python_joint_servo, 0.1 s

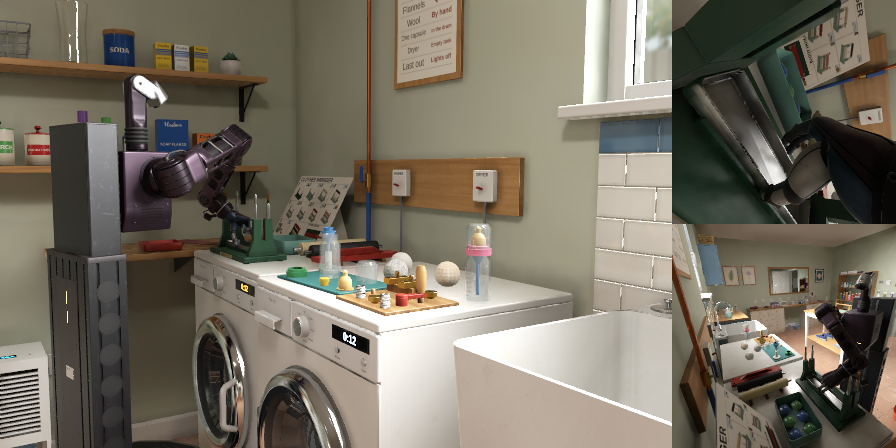R joints 115 -14 -131 96 85 -81 111, 461 36 898, -7 -43 -90, 97 -25 5, 51, tips 13 7 105, 20 71 106, 5 69 105, -8 34 50, -18 34 45. Torso joints 619. Base. Camera -828 -1660 1157, 71 70 -9, 70 -71 0
arm.servo_j([2.002, -0.247, -2.292, 1.673, 1.488, -1.415, 1.939])
arm.gripper.move(0.051)
arm.move_thumb(0.013, 0.007, 0.105)
arm.move_index(0.020, 0.071, 0.106)
arm.move_middle(0.005, 0.069, 0.105)
arm.move_ring(-0.008, 0.034, 0.050)
arm.move_little(-0.018, 0.034, 0.045)
torso.move(0.619)
base.move(0.000, 0.000, 0.000)

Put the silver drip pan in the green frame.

arm.servo_j([1.999, -0.240, -2.298, 1.683, 1.481, -1.409, 1.944])
arm.gripper.move(0.036)
arm.move_thumb(0.014, 0.021, 0.104)
arm.move_index(0.020, 0.063, 0.105)
arm.move_middle(0.005, 0.062, 0.104)
arm.move_ring(-0.008, 0.034, 0.049)
arm.move_little(-0.018, 0.033, 0.044)
